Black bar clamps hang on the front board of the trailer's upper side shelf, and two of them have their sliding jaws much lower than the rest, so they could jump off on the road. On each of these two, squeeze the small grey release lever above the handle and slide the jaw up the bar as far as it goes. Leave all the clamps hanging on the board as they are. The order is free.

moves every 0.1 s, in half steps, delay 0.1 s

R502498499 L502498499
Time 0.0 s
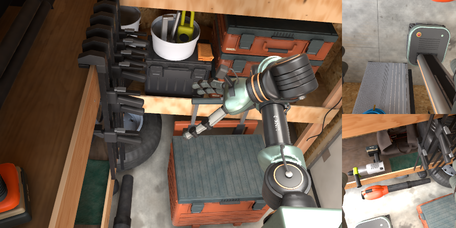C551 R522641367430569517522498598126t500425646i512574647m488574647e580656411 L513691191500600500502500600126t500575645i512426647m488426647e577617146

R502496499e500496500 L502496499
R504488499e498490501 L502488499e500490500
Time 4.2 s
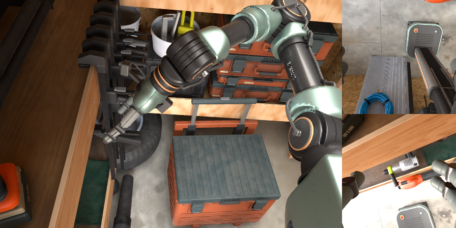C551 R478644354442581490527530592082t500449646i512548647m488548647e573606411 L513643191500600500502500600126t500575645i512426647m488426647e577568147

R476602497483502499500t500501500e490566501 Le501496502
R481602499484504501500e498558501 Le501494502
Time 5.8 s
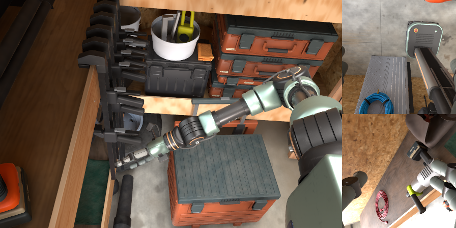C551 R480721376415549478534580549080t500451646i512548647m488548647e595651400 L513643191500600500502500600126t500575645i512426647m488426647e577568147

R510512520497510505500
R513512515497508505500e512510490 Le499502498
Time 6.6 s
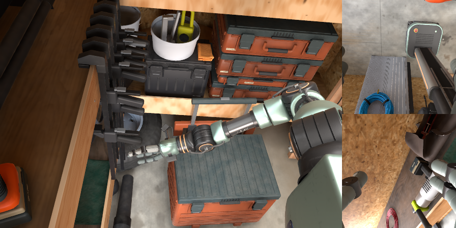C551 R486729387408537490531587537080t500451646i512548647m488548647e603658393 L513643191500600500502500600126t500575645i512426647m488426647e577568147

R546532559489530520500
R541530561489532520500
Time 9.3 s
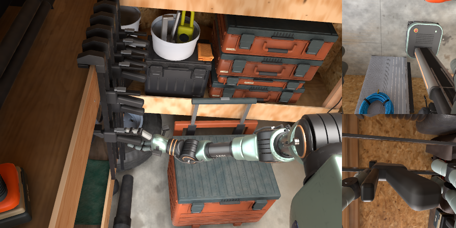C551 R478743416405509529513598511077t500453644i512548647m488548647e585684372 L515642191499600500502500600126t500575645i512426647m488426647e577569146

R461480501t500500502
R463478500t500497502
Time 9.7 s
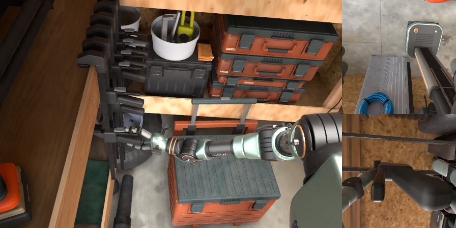C551 R478740416405509529513599511074t500458644i512550646m488548647e586683373 L515642191499600500502500600126t500575645i512426647m488426647e577568147

R465480500
Rt500492503i500493501
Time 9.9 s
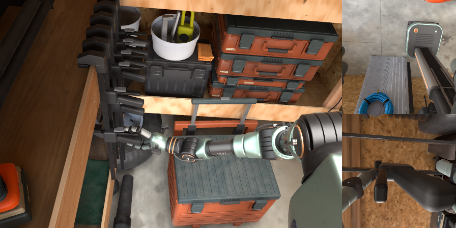C551 R478740416405509529513599511077t500457644i512553646m488549647e587682374 L514642191500600500502500600126t500575645i512426647m488426647e577568147

Rt500493502i500492501m500497500
Rt500493502i500491501
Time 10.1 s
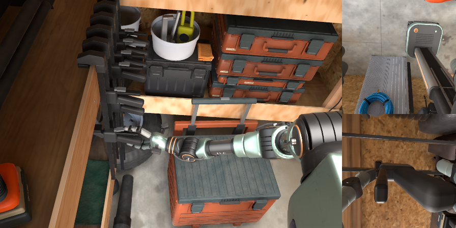C551 R478740416405509529513599511081t500453645i512554646m488550646e587682374 L514642191500600500502500600126t500575645i512426647m488426647e577568147

Rt500498500i500496501m500498500
R465478500t500499500i500497501m500499500
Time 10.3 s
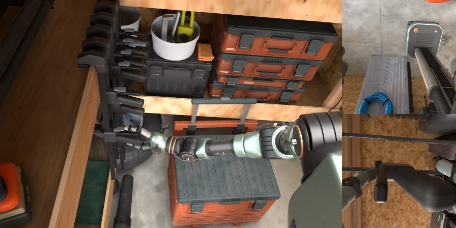C551 R478739416405509529513599511081t500453645i512553646m488549646e587682374 L514642191500600500502500600126t500575645i512426647m488426647e577568147

R465466500i500498501
R467450501t500499501
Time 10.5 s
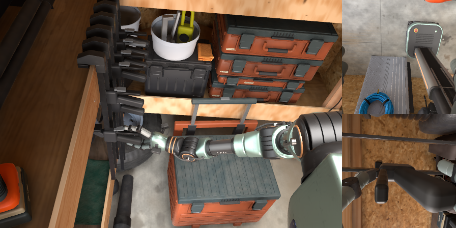C551 R478739416405509529513599511082t500453645i512555646m488550646e587682374 L514642191500600500502500600126t500575645i512426647m488426647e577568147

R467436501
R469428501
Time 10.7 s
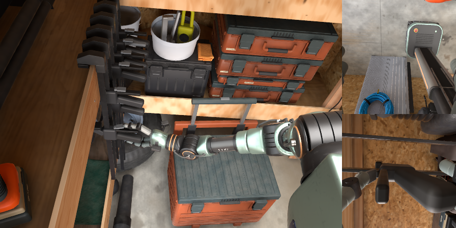C551 R477736416405509529513599511083t500454644i512557645m488551646e590680376 L514642191500600500502500600126t500575645i512426647m488426647e577568147

R469424501
R469422501
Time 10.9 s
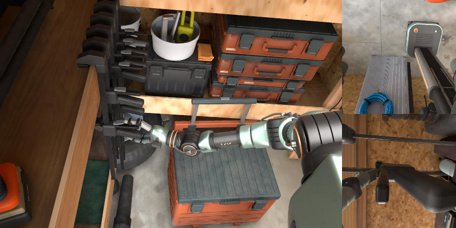C551 R477727416405509529513599511083t500454644i512557645m488551646e593677380 L514642191500600500502500600126t500575645i512426647m488426647e577568147

R469424501
R469426501
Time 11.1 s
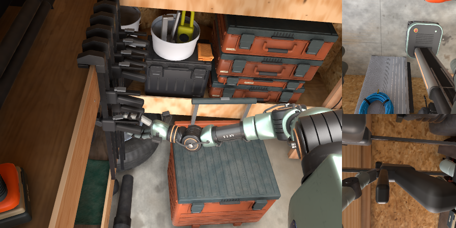C551 R477720416405509529513599511083t500454644i512557645m488552646e596671385 L514642191500600500502500600126t500575645i512426647m488426647e577568147

R469424501
R468428499
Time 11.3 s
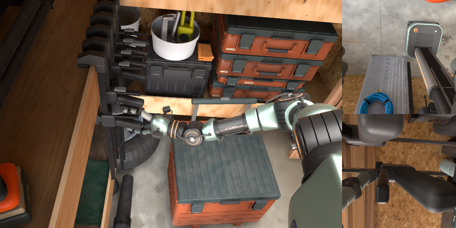C551 R477713416405509529513599511083t500454644i512557645m488552646e597666390 L514642191500600500502500600126t500575645i512426647m488426647e577568147

R470436498
R471446500
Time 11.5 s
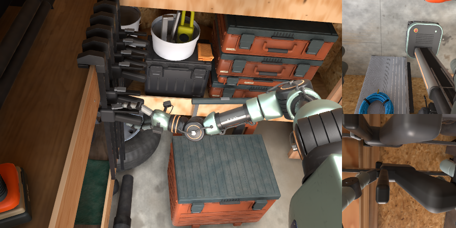C551 R477708416405509529513599511083t500454644i512558645m488552646e597658395 L514642191499600500502500600126t500575645i512426647m488426647e577568147

R471458500
R470466498
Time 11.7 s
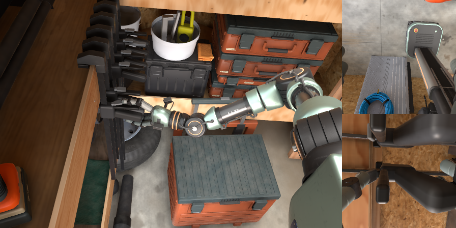C551 R477702416405509529513599511083t500454644i512558645m488552646e596652400 L514642191500600500502500600126t500575645i512426647m488426647e577568147

R470476498
R470482498
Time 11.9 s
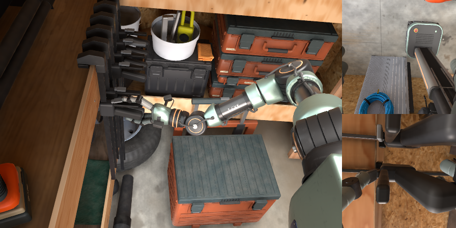C551 R477700416405509529513599511083t500455644i512558645m488552645e594647402 L514642191500600500502500600126t500575645i512426647m488426647e577568147

hold
hold
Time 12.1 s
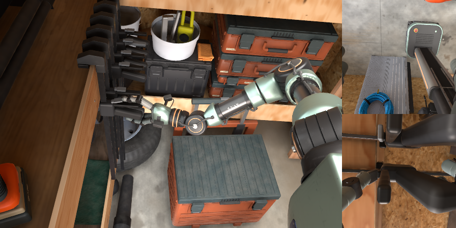C551 R477700416405509529512599511084t500455644i512559645m488553645e594646403 L514642191500600500502500600126t500575645i512426647m488426647e577568147

hold
R485492498
R501500498t500495501i500492502m500496502
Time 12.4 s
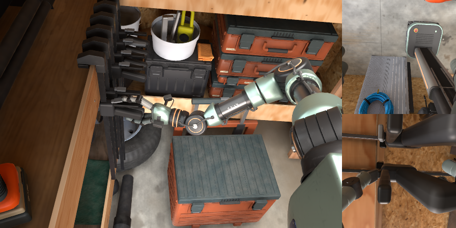C551 R477700416405509529512599511084t500456644i512560645m488554645e594646403 L514642192500600500502500600126t500575645i512426647m488426647e577568147

R520508498t500491501i500494502m500499502
R539512497t500488501i500497501m500502501
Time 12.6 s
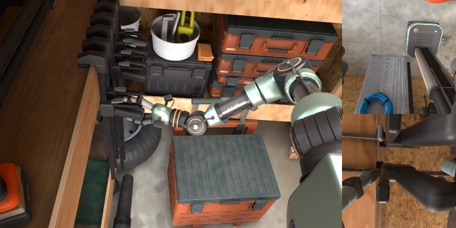C551 R478701416405508529512599511080t500457645i512557646m488552646e594645403 L514642191500600500502500600126t500575645i512426647m488426647e577568147

R566514499501500498500m500503500
R584512503503500503500
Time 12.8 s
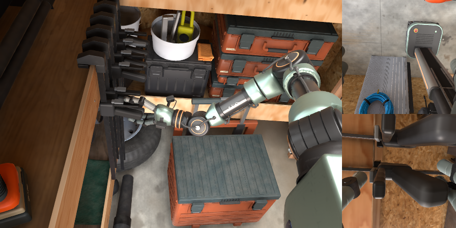C551 R481702415405510529514598512087t500449646i512554647m488552647e593640405 L512643191500600500502500600126t500575645i512426647m488426647e577568147

R584518511503502503500
R575530522t500506500i500496500m500496500
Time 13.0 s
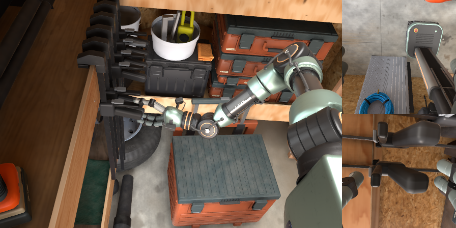C551 R490703416405509529513598513091t500446646i512554647m488554647e593635407 L513643191500600500502500600126t500575645i512426647m488426647e577568147

R560548541499504496500i500495500m500495500
R542562552498504492500i500495500m500495500
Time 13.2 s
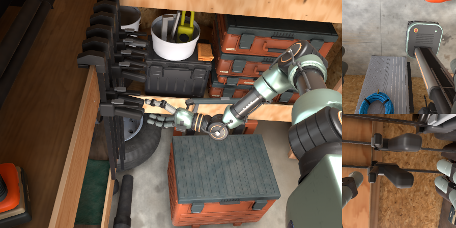C551 R498707418405508530513598513090t500446646i512554647m488554647e597635406 L513643191500600500502500600126t500575645i512426647m488426647e577568147

R527570563500504494500t500498500i500499500m500499500
R518572568501504498500t500498500
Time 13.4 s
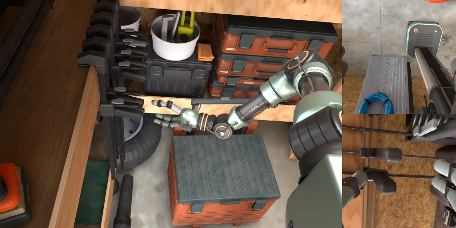C551 R503713424406511531515598512082t500451646i512550647m488550647e602641403 L513643191500600500502500600126t500575645i512426647m488426647e577568147

R506574569502504499500t500499500i500498500m500498500
R495574568502504499500t500499500i500498500m500498500
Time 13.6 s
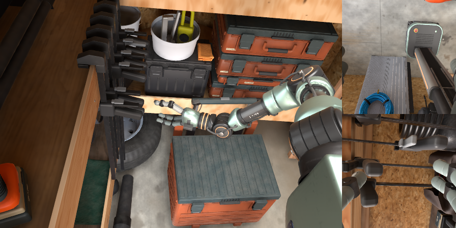C551 R505721431406511532516598513084t500449646i512550647m488550647e605651397 L513643191500600500502500600126t500575645i512426647m488426647e577568147

R482558553501504498500t500500499
R475536534501504496500t500502500
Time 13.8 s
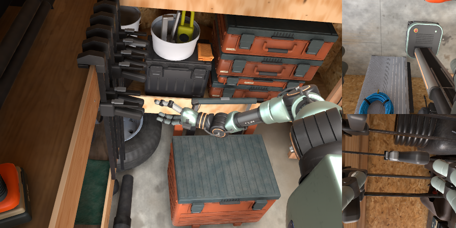C551 R505729439406511534516598513083t500449646i512549647m488549647e602662391 L513643191500600500502500600126t500575645i512426647m488426647e577568147

R482516518t500502500
R495504506i500499500m500499500
